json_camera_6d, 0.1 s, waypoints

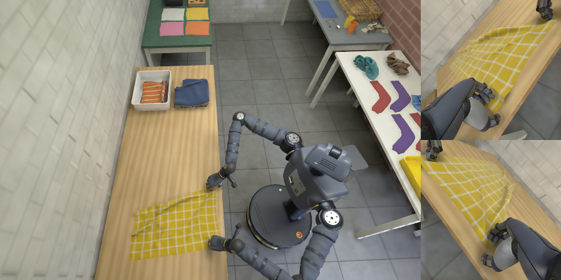R 34 309 1466, 5 52 85, -93 34 -15, 34, tips 15 22 125, 21 71 125, 4 71 125, -13 72 122, -28 74 110. L 47 589 1291, 5 55 84, 95 24 -22, 35, tips 15 -22 125, 21 -71 125, 4 -71 125, -13 -72 122, -27 -74 110. Base. Camera 1423, -1 -53 -85
{"right": {"position": [0.034, 0.309, 1.466], "rotation": [0.370, 0.785, -0.497, -0.928, 0.341, -0.151], "gripper": 0.034, "thumb": [0.015, 0.022, 0.125], "index": [0.021, 0.071, 0.125], "middle": [0.004, 0.071, 0.125], "ring": [-0.013, 0.072, 0.122], "little": [-0.028, 0.074, 0.110]}, "left": {"position": [0.047, 0.589, 1.291], "rotation": [0.319, -0.802, 0.505, 0.946, 0.240, -0.217], "gripper": 0.035, "thumb": [0.015, -0.022, 0.125], "index": [0.021, -0.071, 0.125], "middle": [0.004, -0.071, 0.125], "ring": [-0.013, -0.072, 0.122], "little": [-0.027, -0.074, 0.110]}, "base": [0.000, 0.000, 0.000]}

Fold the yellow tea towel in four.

{"right": {"position": [0.033, 0.307, 1.461], "rotation": [0.329, 0.799, -0.504, -0.943, 0.312, -0.121], "gripper": 0.035, "thumb": [0.015, 0.022, 0.124], "index": [0.022, 0.073, 0.125], "middle": [0.004, 0.073, 0.126], "ring": [-0.013, 0.071, 0.121], "little": [-0.028, 0.074, 0.110]}, "left": {"position": [0.047, 0.589, 1.291], "rotation": [0.320, -0.805, 0.499, 0.946, 0.239, -0.220], "gripper": 0.035, "thumb": [0.015, -0.022, 0.125], "index": [0.022, -0.073, 0.125], "middle": [0.004, -0.071, 0.125], "ring": [-0.013, -0.072, 0.122], "little": [-0.027, -0.074, 0.110]}, "base": [-0.001, 0.000, 0.001]}
